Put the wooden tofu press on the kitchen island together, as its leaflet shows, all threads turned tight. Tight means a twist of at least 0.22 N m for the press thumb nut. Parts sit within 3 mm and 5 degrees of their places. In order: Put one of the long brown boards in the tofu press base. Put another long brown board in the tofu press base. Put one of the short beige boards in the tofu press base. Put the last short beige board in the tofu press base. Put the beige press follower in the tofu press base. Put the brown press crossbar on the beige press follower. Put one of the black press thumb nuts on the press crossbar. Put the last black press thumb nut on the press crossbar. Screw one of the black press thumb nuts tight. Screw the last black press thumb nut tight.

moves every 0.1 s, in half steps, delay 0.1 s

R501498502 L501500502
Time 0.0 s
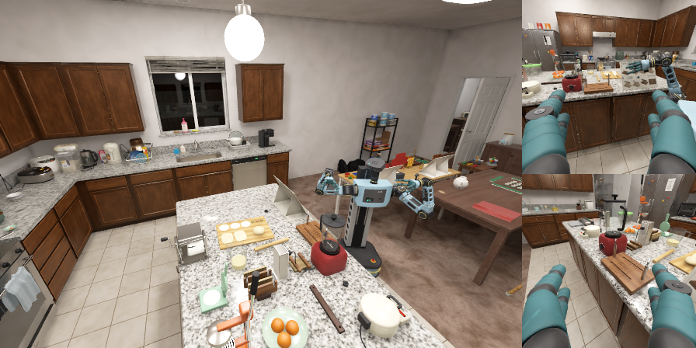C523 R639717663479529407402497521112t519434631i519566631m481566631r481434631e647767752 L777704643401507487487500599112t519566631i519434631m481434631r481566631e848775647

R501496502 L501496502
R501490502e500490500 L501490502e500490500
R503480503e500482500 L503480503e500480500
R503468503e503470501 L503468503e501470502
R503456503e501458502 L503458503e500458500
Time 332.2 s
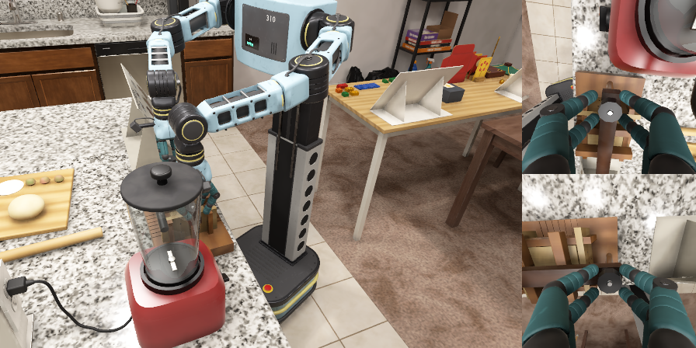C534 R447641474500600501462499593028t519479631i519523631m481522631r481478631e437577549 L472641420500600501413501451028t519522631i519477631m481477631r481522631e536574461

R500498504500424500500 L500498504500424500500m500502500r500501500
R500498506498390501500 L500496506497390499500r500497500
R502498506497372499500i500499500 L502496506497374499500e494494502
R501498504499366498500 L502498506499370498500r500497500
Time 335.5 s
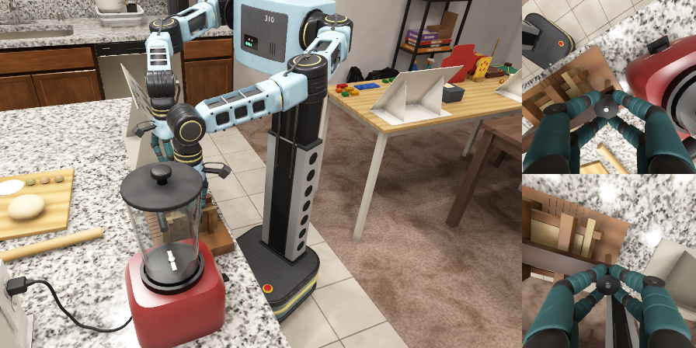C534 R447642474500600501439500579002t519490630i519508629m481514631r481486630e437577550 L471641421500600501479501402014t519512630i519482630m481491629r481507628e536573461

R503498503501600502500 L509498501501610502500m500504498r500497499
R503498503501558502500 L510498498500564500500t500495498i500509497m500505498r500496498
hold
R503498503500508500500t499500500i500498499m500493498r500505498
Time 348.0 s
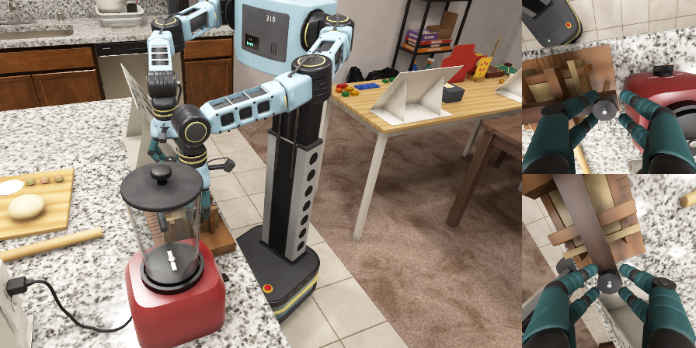C534 R447642474500600501405500470027t519478632i519522631m481522631r481478631e438576549 L473642420500600500544500410028t519522631i519478631m481478631r481522631e538574460

R500498504499354498500t500505500i500496500m500496500r500503500 L502498506500372500500t499497500m500504500r500497500e494494502
R500498504500390500500t500506500i500494500m500495500r500504500 L501498504500404500500t499491500m500505500r500495500
R500498504500436500500t500506500m500495500 L501496504500444500500t500493500m500505500
Rt500506500i500494500m500495500r500504501 Lm500505500r500495500
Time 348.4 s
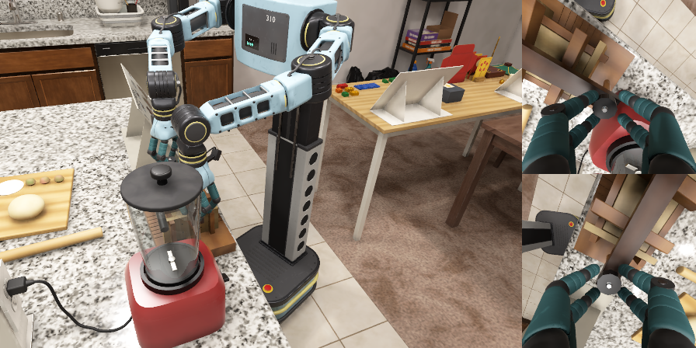C534 R447642474500600501447501415021t519482632i519519631m481519631r481480631e438575549 L473642420500600501588500452024t518519631i519478631m481481631r481520631e538573460

R501498504500492500500i500495500m500495500r500504501 Lt500497500m500505500r500496500
Rr500505500 Lt500500501m500502500r500498500
Rt500503499i500496499m500497499r500503499 Lt500498499i500505499m500505498r500496499
Rt499500499i500498499m500498499r500504499 L501498504t500495498i500510497m500509496r500493497
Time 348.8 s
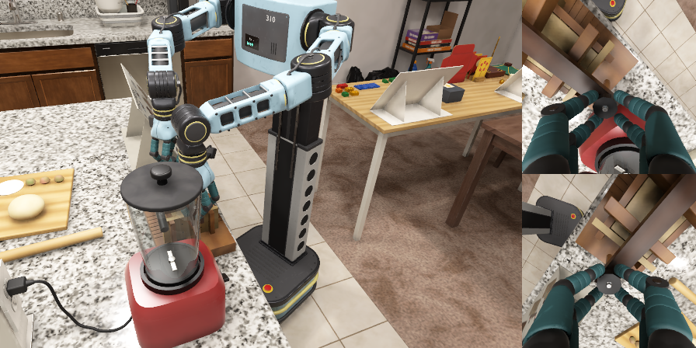C534 R447642474500600501457501410011t519487632i519514632m481515631r481484632e438575549 L473641420501600501592500461019t519514631i519478631m481485631r481515631e538572460

Ri500498499m500497499r500504499 Lr500493497
Ri500498499r500505499 Lt500495498i500510497m500508497r500493497
R500498504500502500500i500497499 L503498503500502500500m500505499r500496499
R500498504500538500500t500501500i500496499m500496499 L503498503500534500500
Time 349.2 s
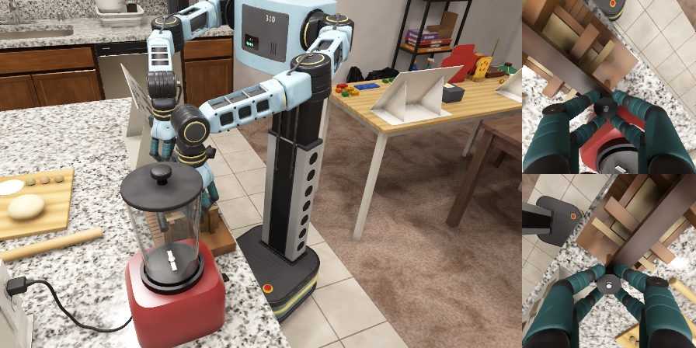C534 R447642474500600501457501410010t518487631i519514631m481514631r481485632e438575549 L473642420500600501592500461015t519512630i519481630m481489629r481508628e538572460

R500498504500582500500t500505499i500491497m500492497r500509497 L503498503500574500500
R501498504498620501500t500506498i500489496m500490496r500511496 L503498503500608500500t500495499i500510498
R501498504499638503500i500492497m500492497r500508497 L503498503500626500500
R502498506501644502500t500503498i500495497m500495498r500506497 L506498504500632500500
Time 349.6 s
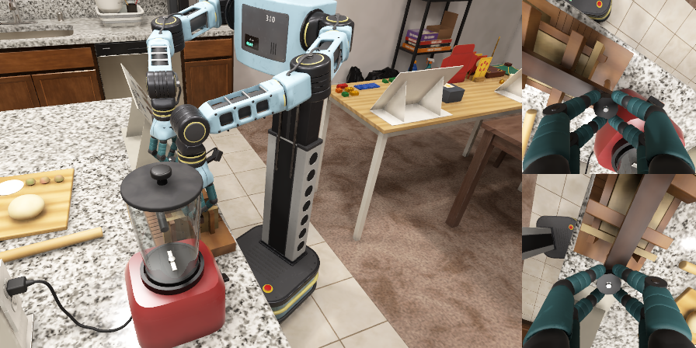C534 R447642474500600501428501431007t518488631i519512631m481512631r481487631e438575549 L473642420500600501575500434013t519511630i519481630m481490630r481507628e537573460

R502498506501646502500t500502499i500497498m500497499r500504498 L506498504500634500500
R502498506501646502500t500501499i500497499 L508498503500634500500
R502498506501646502500t500504499i500494498m500495498r500507497e506512500 L508498503500634500500
R502498506501648502500t500506498i500492497m500493497r500509496 L510498503501634502500
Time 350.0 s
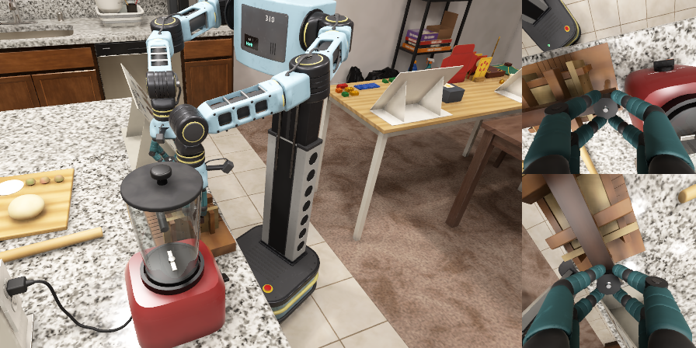C534 R447642473500600501400500506008t519488630i519512630m481512631r481486631e438576549 L472642420500600501510501401012t519510630i519482631m481490630r481507628e537573460

R502498506501648502500m500492497r500510496 L510498503501634502500
R502498506499648503500 L511498502498634501500
R502498506501644502500 L511498500498630501500r500498499
R502498506501608502500 L512498498498600501500
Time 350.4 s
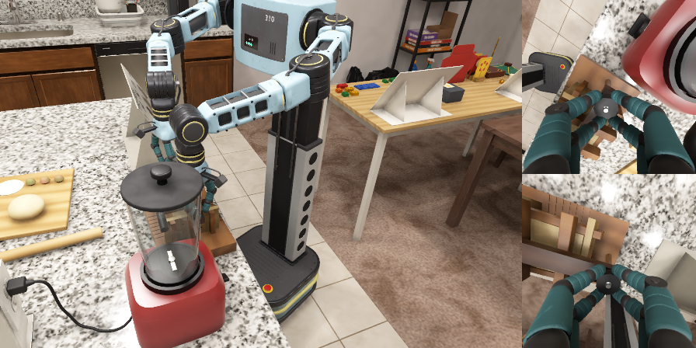C534 R447642474500600501438500578007t519488630i519511630m481511630r481486631e438577549 L472642421500600501439501421012t519510630i519483631m481490630r481507628e538573460

R501498504501564502500 L512498498500558500500
L511498496
R503498503500508500500
hold
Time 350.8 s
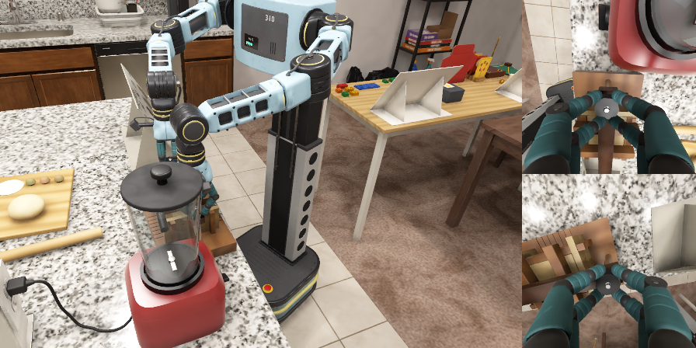C534 R447642474500600500481500598007t519488630i519511630m481511630r481486631e438578549 L472642421500600501411500454011t519511630i519483631m481491630r481507628e538573460

Li500506497m500502499
Rt500504499i500496499m500497499r500506498 Lt500497499i500504499m500501500r500499500
Rt500501500i500499500m500499500r500501500 Lt500499500i500501500m500501500r500499500
Rt500498500i500502500m500502500r500498500 Lt500502500i500498500m500498500r500502500
Rt500496500i500504500m500504500r500496500 Lt500504500i500496500m500496500r500504500
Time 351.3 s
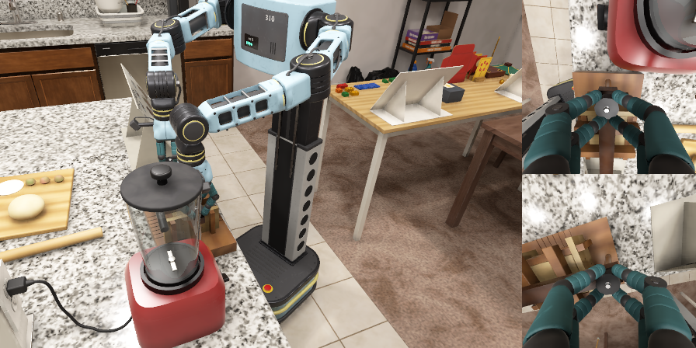C534 R447642474500600500482500598008t519487631i519512631m481512630r481485631e438578549 L472641421500600501411500454013t519512631i519483631m481490630r481507629e538573460

Rt500493500i500509500m500508500r500493500 Lt500508500i500492500m500490500r500509501
R503498501t500492500i500509500m500509500r500493500 Lt500509500i500492500m500488500r500513502
Ri500506500 Lt500506500i500496500m500488500r500514502
Rt500497500i500503500r500499499 Li500502500m500490501r500513502
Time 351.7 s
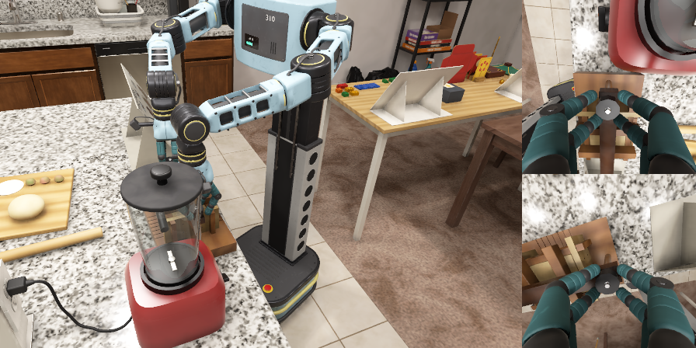C534 R447642474500600500482500598024t519480631i519520631m481519630r481478631e438578549 L473641421500600500411500454029t519520631i519476631m481481630r481517630e538573460

R503498501500494500500r500501499 L503500501500490500500m500495501r500506501
R501498504500480500500m500501501r500501500 L502498506500462500500m500501501r500500501
R500498504500474500500 L503498507500434500500r500497500
R500498504500478500500 L505496507499416498500m500503500
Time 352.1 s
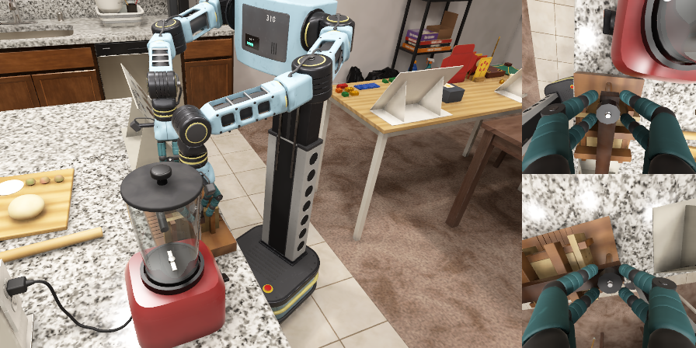C534 R448642473500600501476499597027t519478631i519521631m481522631r481478631e438577549 L474642420500600501417501444027t519522631i519478631m481476631r481524631e538573460

Rt500509500i500496500m500495500r500504500 L506498504499420498500t500496500i500505500m500509500r500491500
Rr500505500 L503498503500444500500m500505500r500495500
Rt500505500i500496500m500494500 Lt500496500i500505500m500505500r500495500
Rt500503500i500496500m500495500r500505500 Lt500496500i500505500m500500499r500501500
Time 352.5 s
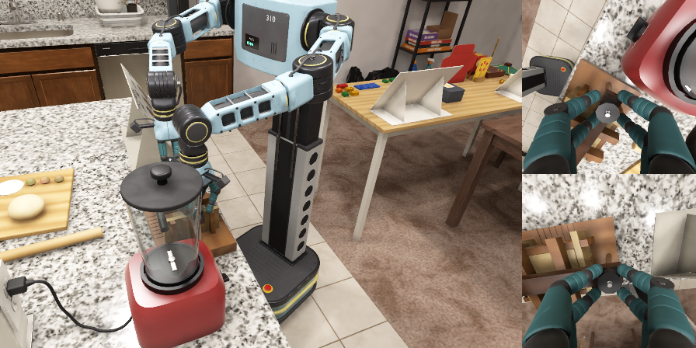C534 R447642473500600501469499595017t519485631i519518631m481518631r481482631e438577549 L474642420500600501445501416020t519518631i519482631m481480632r481518631e538573460

Ri500496500m500495500r500505500 Lt500496500i500505500r500501500
Ri500496500 Lt500496500
Rt500502499i500497499m500496499r500503499 Lt500499499i500503498m500507498r500494498
Rt500503499i500495498m500495498r500504498 Lt500497499i500507497m500512497r500489497
Rt500503498i500494497m500495497r500505497 Lt500497498m500513496r500488496
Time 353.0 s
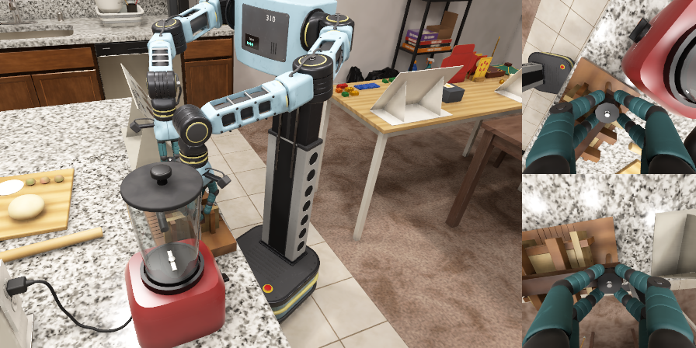C534 R447642473500600501469499595013t519487631i519516631m481514631r481486631e438577549 L474642420500600501447501415010t519514631i519487631m481479631r481518631e539573460

Rr500505498 Li500505498m500512497
Ri500495498m500496498
Rm500497499 Lr500491497
hold
hold
hold
hold
hold
hold
hold
hold
hold
hold
Rt500502500
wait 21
Rt499502499
hold
hold
hold
hold
Ri500494498r500505498
R501498504500506500500 L503498503500512500500
R501498504500520500500m500496499 L503498503500540500500
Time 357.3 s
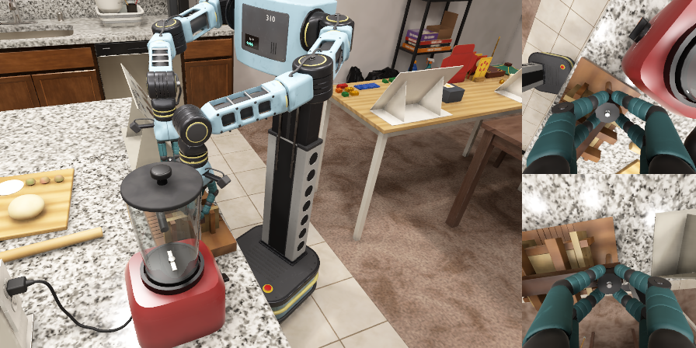C534 R447642473500600501469499595010t518488630i519515630m481512630r481486630e438577549 L474642420500600501447501415002t519511629i519492628m481481631r481516631e539573460

R501498504500528500500 L503498503500566500500
Rt500503499r500505498 L503498501498584501500
L503498501498580501500
L505498502500556500500
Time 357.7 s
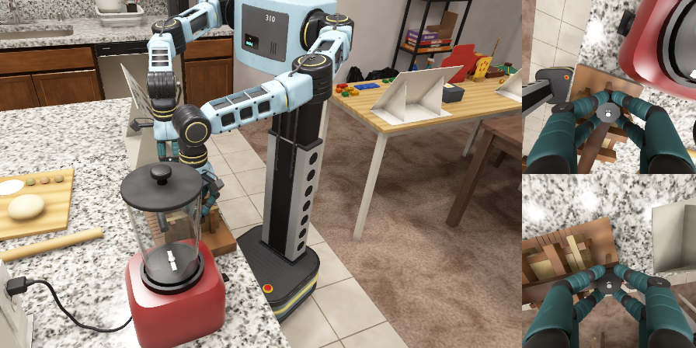C534 R447642473500600501480499598010t518488630i519514630m481512630r481487630e438577549 L474642420500600501425501434002t519511629i519492628m481483631r481516631e538573460

L505498502500530500500
hold
Rt500502499i500496499m500497499r500503499
hold
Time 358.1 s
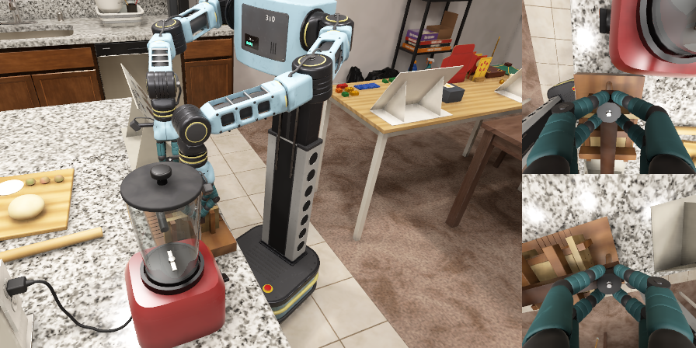C534 R447642473500600501482499598010t518488630i519514630m481512630r481487630e438577549 L474642420500600501411500454002t519511629i519493628m481484631r481516631e539573460

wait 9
Rt500502500i500498499m500498499r500502499 Lm500508497
Rt500501500i500499500m500499500r500501500 Lt500504501i500496501m500504498r500495498
Rt500498500i500502500m500502500r500498500 Lt500508502i500489503m500498500r500501500
Rt500496500i500504500m500504500r500496500 Lt500510502i500486503m500495500r500505500
Rt500494500i500506500m500507500r500494500 Lm500495500
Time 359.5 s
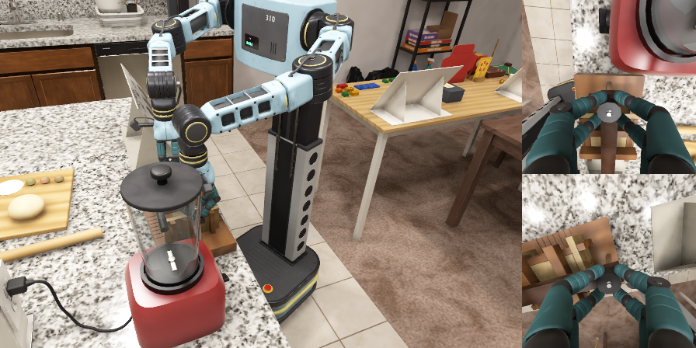C534 R447642473500600501482499598013t519486630i519515631m481513631r481486630e438577549 L474642420500600501411500455012t519516630i519488630m481483631r481518631e539573460

Rt500493500i500506500m500508500r500493500 Lm500495500r500504500
Rr500495501 Lm500498500
Rt500497501
R500498504498486501500 L501498504500486500500
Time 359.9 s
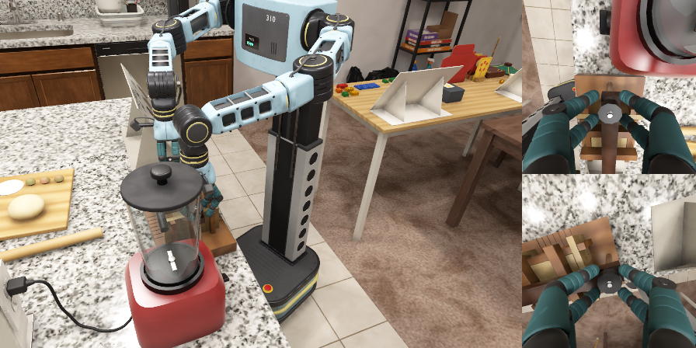C534 R447642473500600501482499598026t519479630i519521631m481521631r481479631e438577549 L474642420500600501411500455026t519521631i519479631m481478631r481523631e539573460

R500498504498444501500 L500498504500448500500
R500498504500400500500m500500501 L500498506499406498500
R500498506499368498500 L500498506499378498500r500499500
R502498506499354498500 L500498506499366498500
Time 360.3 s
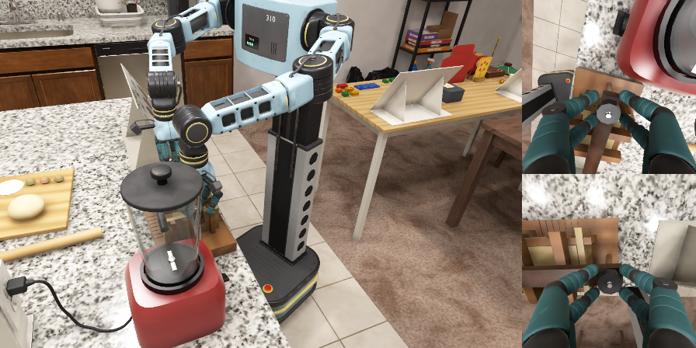C534 R447642473500600501449499586027t519478631i519522631m481522631r481478631e438577549 L474642420500600501430501429026t519521631i519479631m481478631r481523631e539573460

R500498504499350498500 L500498506499362498500
R500498504499350498500 L500496504497362499500m500501500
R500498504499350498500 L500496504498362501500
R500498504499350498500 L500498504498362501500
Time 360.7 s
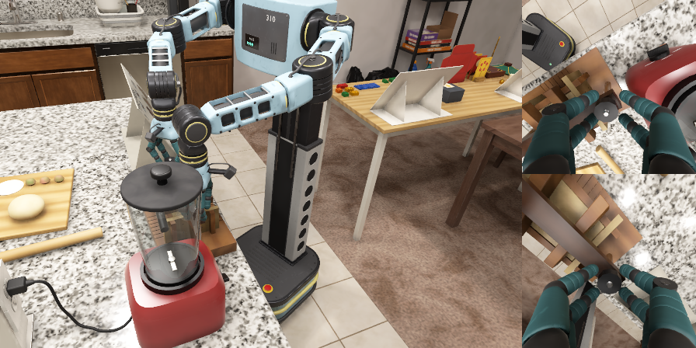C534 R447642473500600501400500508027t519478631i519522631m481522631r481478631e438576549 L474642420500600500511500401026t519521631i519479631m481478631r481522631e539573460

R500498504497350499500 L502498506500360500500
R501498504497350499500 L500498506500360500500e493496503
R501500504499350498500 L500498506500362500500
R501500504500364500500t500506500i500493501m500494500r500508500 L500496506500376500500t500492500i500505500m500509500r500492500
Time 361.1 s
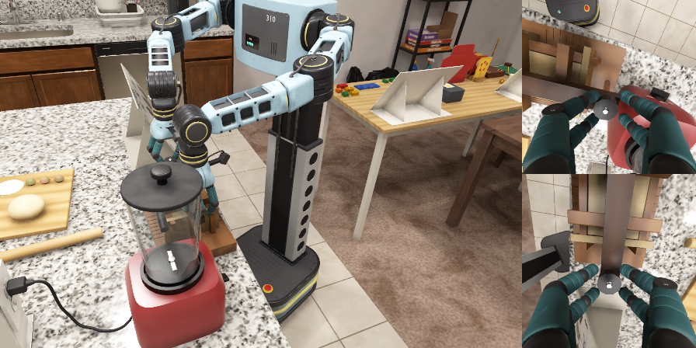C534 R447642473500600500422500438027t519478631i519522631m481522631r481478631e438576549 L474642421500600500572500431026t519521631i519479631m481478631r481522631e539573460

R500498504500406500500i500490501r500510500 L500498504500414500500t500498500i500502499m500503499r500498499
R500498504t500506500m500494500r500505500 L501498504t500491497i500515495m500515495r500485495
Rt500506500m500494500r500502500 Lt500483492i500529486m500527486r500472486
Rt500504498i500494497m500493497r500507497 Lt500474486i500539475m500537476r500462476
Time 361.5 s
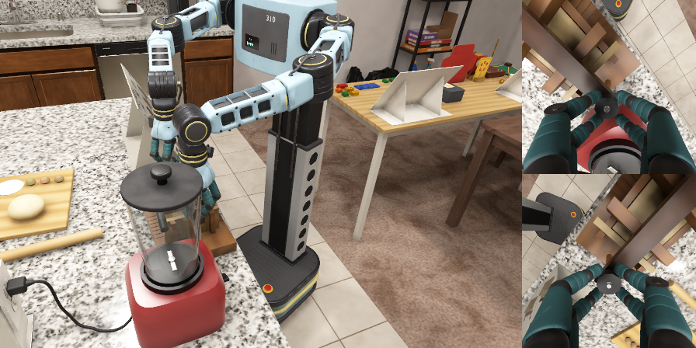C534 R447642473500600501462500407013t519485631i519514632m481516632r481484632e438576549 L473642421500600500596500471014t519514629i519484630m481486629r481513629e539573460

Rt500509496i500485493m500485493r500517493 Lt500479489i500536477m500533478r500471481
R501498504500510500500t500515493i500477489m500478489r500524489 L503496503500512500500i500535476m500525484r500474483
R501498504500538500500t500512496i500482492m500483493r500519493 L503496503500548500500i500535477m500519487r500474482
R501496504500568500500t500510496i500483492r500518492 L503496503500574500500t499482490
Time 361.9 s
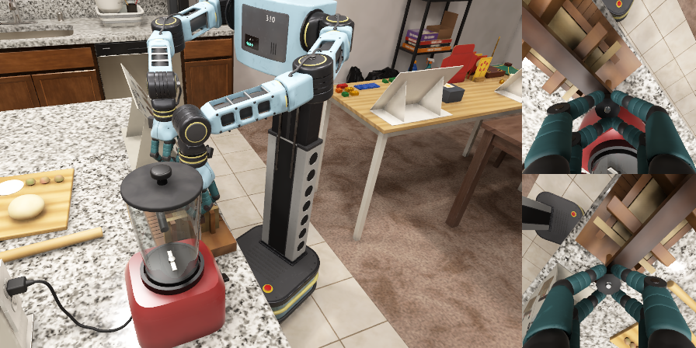C534 R447642473500600501460501408003t519490629i519510630m481510629r481489630e438576549 L473642421500600501595500468007t520510628i519487629m481499624r481506627e539573460

R502496506500588500500t499508497i500485493m500486494r500516493 L503496503500564500500
R502496506500588500500 L504496505499538498500
R502496506500562500500
hold
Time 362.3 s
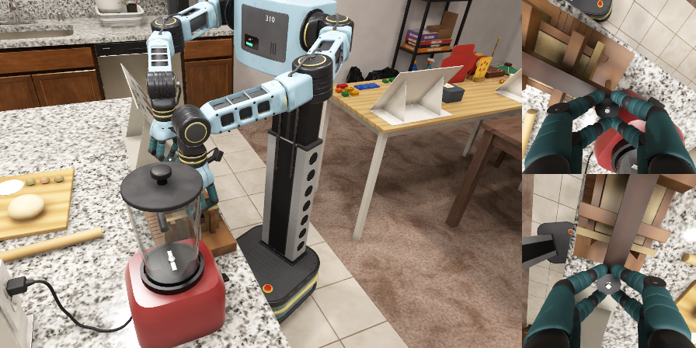C534 R447642473501600501424501435003t519490630i519510630m481510630r481489630e438576549 L473642421500600501580500440007t520510628i519486630m481499625r481506627e539573460

Rt499505498i500489495m500490496r500512495 Li500536476m500520485
Rt499504499i500492497m500493498r500509497
Rt499503499
Ri500492497m500493498r500508497
R501498504i500493497m500494498
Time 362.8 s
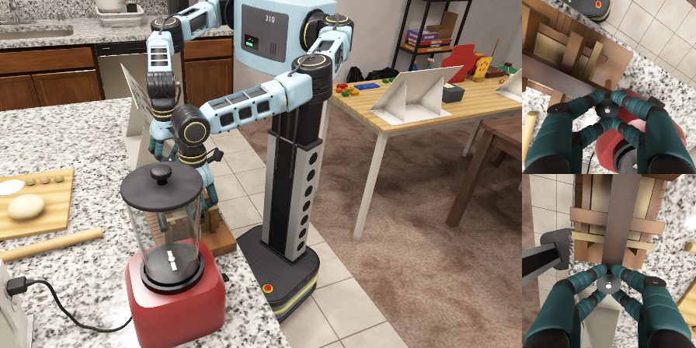C534 R447642473501600501418501442005t519490630i519511631m481511631r481489631e438576549 L473642421500600501579500439007t520510628i519486630m481500624r481507627e539573460

R501498504498508501500t500502499i500494498m500495498r500506498 L504496505500508500500
R501498504498530501500i500495498m500496498 L504496505500534500500
R502498506500554500500 L504496505500560500500
R502498506501570502500r500506498 L504496505500580500500
R502498506501576502500 L506496504498588501500
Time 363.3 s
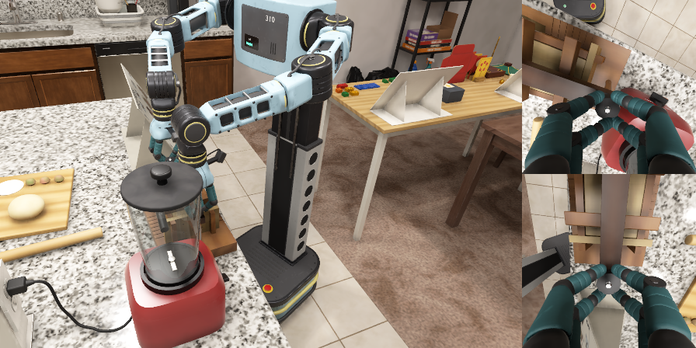C534 R447642473500600501411501454005t519489630i519511631m481511630r481489631e438576549 L473642421500600501569500428007t520510628i519486630m481500624r481507628e538573460

R501498504501578502500m500495498 L506496504498590501500
R501498504498578501500i500494497r500507497 L506496504500592500500t499483491i501536476r500472480
R502498506498578501500t499503499 L506496504500592500500
R502498506498578501500 L505496502500592500500
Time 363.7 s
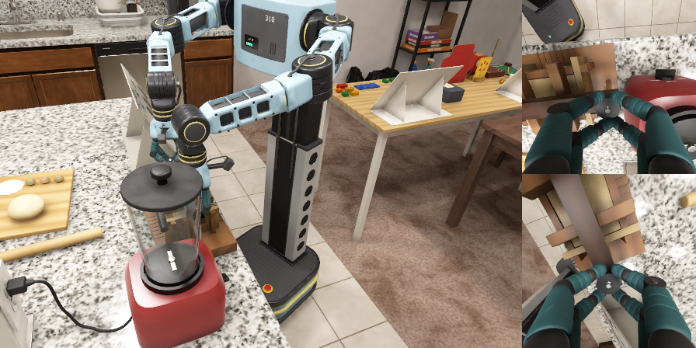C534 R447642473500600501400500496005t519489630i519511631m481511630r481489631e438576549 L473642421500600501526500403007t520510628i519486630m481501624r481507628e539573460

R501498504501578502500i500493498m500494498r500508497 L507496502500592500500i501536475m501518487
R501498504501578502500t499505499i500491497m500492497r500509497 L507496502500590500500
R501498504501578502500t500506498i500490496m500491496r500511496 L507496502498590501500
R503498503500580500500 L509496501498582501500
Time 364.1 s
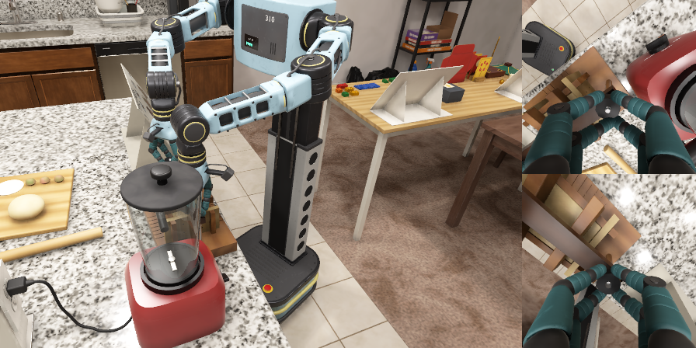C534 R447642473500600501408500539005t519489630i519510631m481511630r481489631e438576549 L473642421501600501475501403007t520509628i519486630m481501623r481509629e538573460

R503498503500580500500t500505498i500493497m500493497r500508497 L508496499498558501500
R501498504500572500500t499504498i500494497m500494498r500506497 L508496499500532500500t498485492i501537475m500516488
R501498504501550502500t499503499i500495498m500495499r500506498 Li501536476m500515489
Rm500496499r500505498 Lt498486493i501535476r500470479
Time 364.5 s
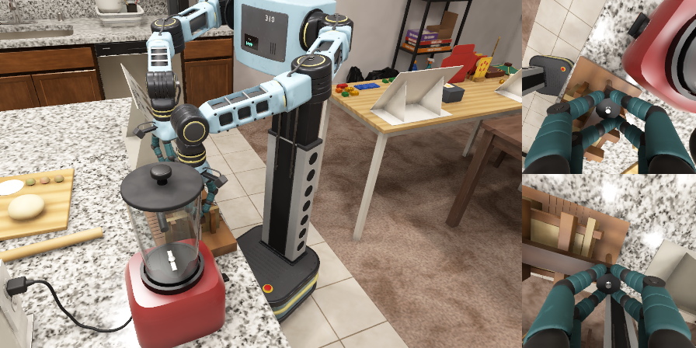C534 R447642473501600501436500577004t519489630i519509630m481511630r481490631e438577549 L473642421501600501442501418006t520509627i519486630m481503623r481510629e538573460

Rm500494498r500507498 Li501535477m500514490
Rr500506498 Li501535477r500471480
Rm500495498 Li502535477
Rt500503499i500497499m500496498r500505498 Lt499488494i502532480m500512491r500473482
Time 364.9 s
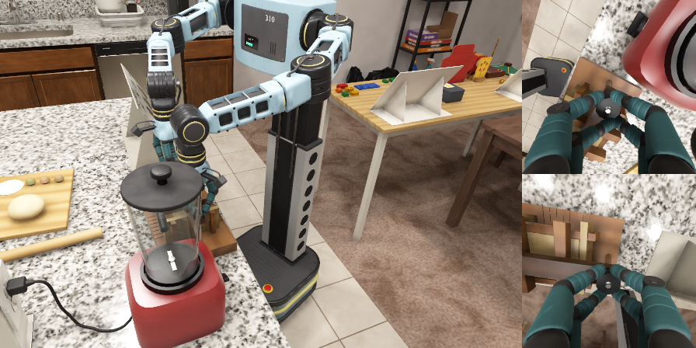C534 R447642473500600501442500581005t519488631i519509630m481511631r481490631e438577549 L473642421501600501442501419006t520509628i519486630m481503623r481510629e538573460

Rr500504498 Lt499494498i501516493m500506497r500487494
Lt500501500i500499500m500499500r500501500
Rm500496499 Lt500503500i500498500m500497500r500502500
Rt500504499m500495499r500505498 Lt500504500i500496500m500495501r500505500
Ri500496498m500495498r500506498 Lt499508501i500495500m500485504r500507500
Lt499511502i500494500m500477507r500508501
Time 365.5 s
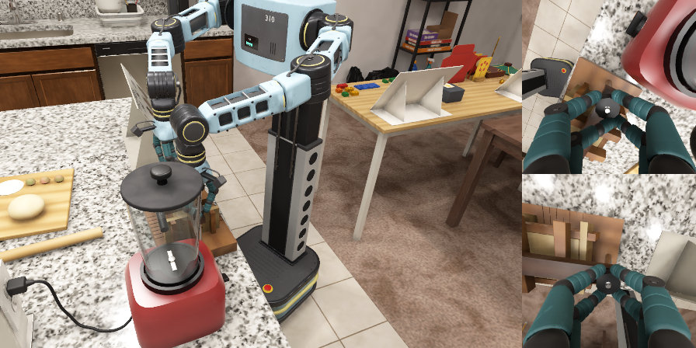C534 R447642473500600501442500581005t519489631i519509631m481511631r481489631e438576549 L473642421501600501441501419015t520512628i519482630m481501623r481513629e538573460

Rt499503499i500497499m500496498r500505498 Lt498508503i500494501m500471509
Ri500498499m500497499r500504499 Lt499504502i500498501m500468509r500504501
Li500501501m500466509
Rt500502499 Lm500465508r500502501
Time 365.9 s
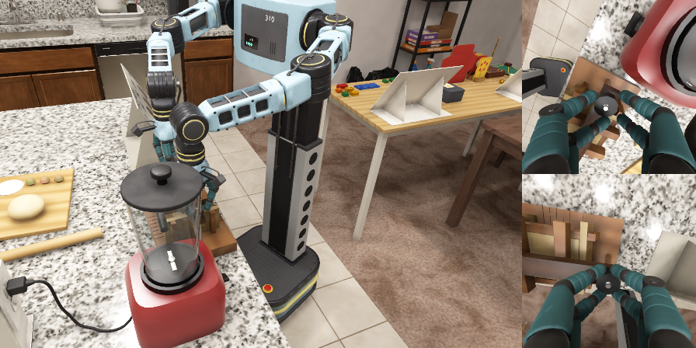C534 R447642473500600501442500581005t519489631i519509631m481511630r481489631e438576549 L472641421500600500441500419029t519521631i519476631m481493625r481520630e538573460

Ri500499500m500497499r500503499 Lm500468505
Ri500498499 Lm500501500
Ri500496499 Lm500514499
Rm500495498r500503499 Lm500518499
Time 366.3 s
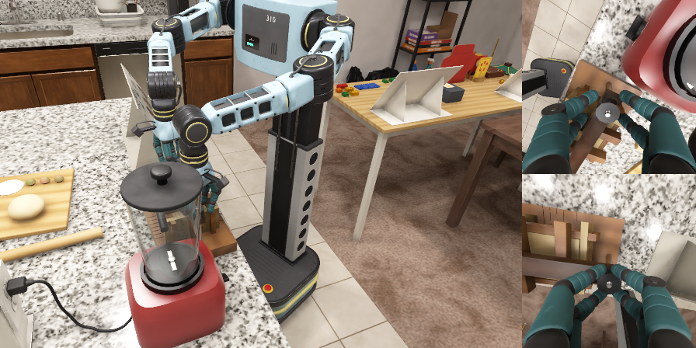C534 R447642473500600501442499581005t519489630i519511631m481512631r481490631e438577549 L474642420500600501441501419027t519521631i519478631m481460632r481521631e539573460

Rt500502500m500494498
Ri500496498
Rm500495498 L501498504500498500500
Ri500497499m500497499r500502499 L500498506498488501500
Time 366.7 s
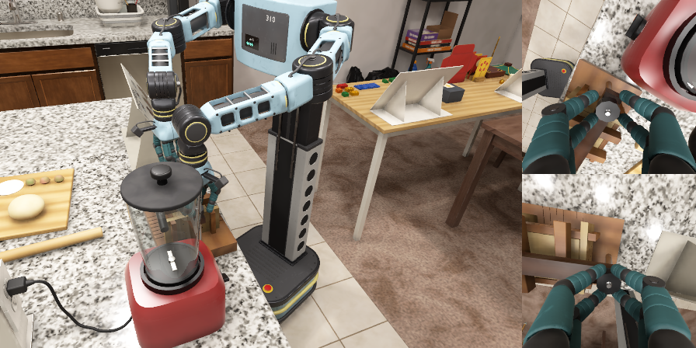C534 R447642473500600501442499581005t519489631i519510631m481511631r481490631e438576549 L474642421501600501441501419027t519521631i519478631m481477632r481521631e538573460

Rt499501499i500498499 L499498509498478501500
Ri500499500m500498500r500501500 L499496509499470503500
Rt499500500 L498496507499470503500
Rt500501500 L498496507
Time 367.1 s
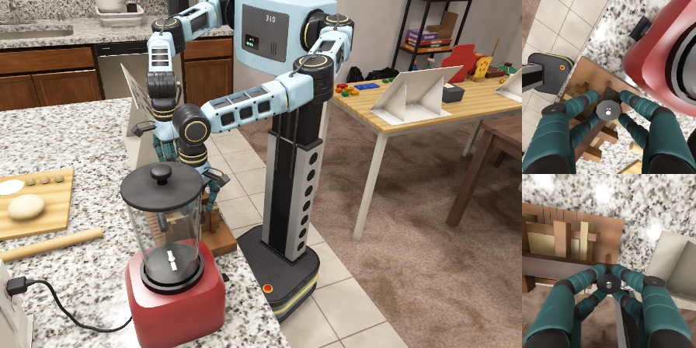C534 R447642473500600501442499581005t519489631i519510631m481512631r481490631e438576549 L473642421500600500449500414027t519521631i519478631m481478632r481521631e539573460

Ri500498499m500497499 L498498507500490500500t500492500i500505500m500506499r500495500
Lt500490500
Ri500499499m500498499 Lt500496500i500505500m500506500r500495500
L501498504t500498500i500505500m500505500r500495500
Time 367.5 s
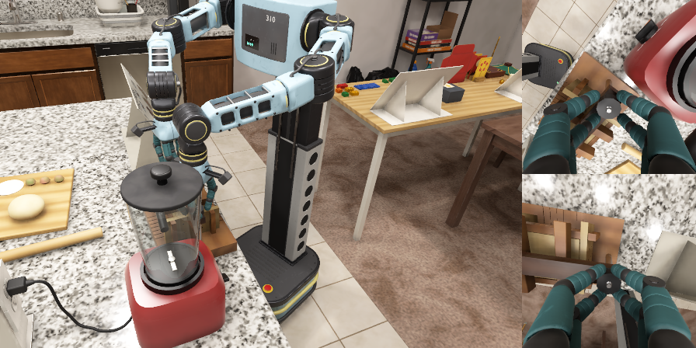C534 R447642473500600501442499581005t519489631i519510631m481512631r481490631e438576549 L473642422500600500457500410018t519516631i519481631m481482631r481519631e539573460

Rt499500500r500500499 Lt500501500i500505500m500505500r500495500
Ri500499500m500499500 Lt500498499i500503499m500502499r500498499
Lt500490496i500514494m500513494r500487494
Rm500498499 Lt500488495i500516492m500516493r500485493
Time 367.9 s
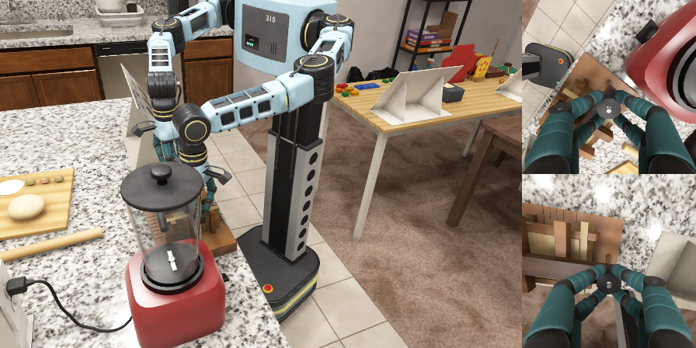C534 R447642473500600501442499581006t519489631i519511631m481512631r481489631e438576549 L473642422500600500457500410014t519515631i519485631m481486631r481514631e539573460

Rt500501499r500501500
Lt500488495i500518492m500517492r500486493
Ri500498499m500497499r500502500 L501496504500504500500t499486494i500520490m500519490r500483491
Rt500503499i500495498m500494498r500504499 L501496504500518500500i500521490m500519490
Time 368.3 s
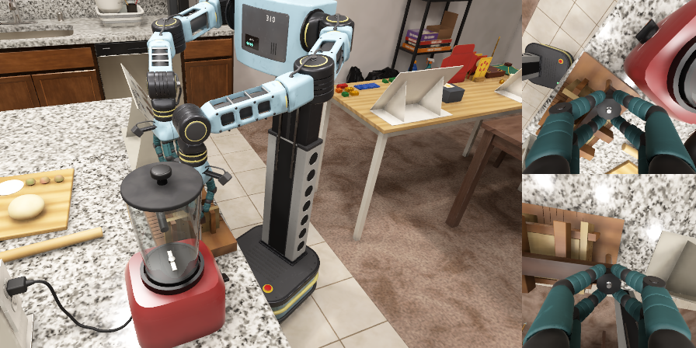C534 R447642473500600501442499581006t519489630i519511631m481512631r481489631e438576549 L473642422500600500457500410008t519512630i519488630m481489630r481510629e539573460

Rt500505499i500493497m500492497r500507498 L501496504498532501500i500520490
Rm500492497 L501496504498542501500i500521489r500483491
Rt499504499m500493498r500506498 L501496504498548501500t499486493i500524487m500521489r500480489
Rt499502499i500495498m500495498r500504498 L501496504500550500500t499485492i500527485m500522487r500477487
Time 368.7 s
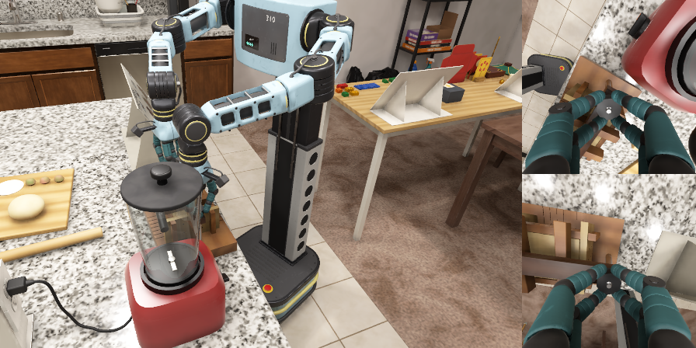C534 R447642473500600501442499581004t519490631i519510631m481511631r481490631e438576549 L473642422500600500439500421007t520510629i519487630m481492629r481509629e539573460

Rt499501500i500497499m500496499r500502499 L501496504500546500500i500528484m500520488
Ri500498499m500497499 Lt498487493i500527484m500517490r500483490
Rt500501499m500498499r500501499 L501494502498516501500t498488494i500525486m500515491r500483491
Rt500500499i499499499 Lt498489495i500524488m500516491
